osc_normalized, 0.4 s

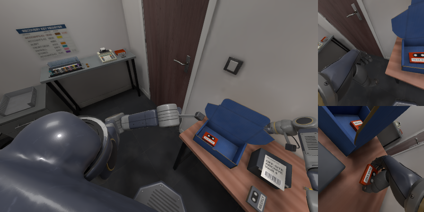R 627 -246 16, 14 0 -99, 3 100 0, 71, tips 16 5 125, 21 91 126, 4 91 125, -13 90 121, -28 89 109. L 419 115 129, 7 -18 -98, -93 -38 0, 62, tips 15 -8 125, 21 -85 126, 4 -86 126, -12 -86 122, -28 -88 109. Base. Camera 102 41 601, 58 35 -74, 52 -86 0

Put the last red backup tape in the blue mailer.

[0.000, 0.000, 0.024, 0.000, 0.000, 0.000, -0.18, 0.000, 0.000, 0.000, 0.000, 0.000, 0.000, -0.002, -0.002, -0.001, 0.002, -0.006, -0.002, 0.000, 0.000, 0.000, 0.000, 0.000, 0.000, 0.000, 0.000, 0.000, -0.30, 0.000, 0.000, 0.000, 0.000, 0.000, 0.000, 0.000, 0.000, 0.000, 0.000, 0.000, 0.000, 0.000, 0.000, 0.000, 0.000, 0.000, 0.000]
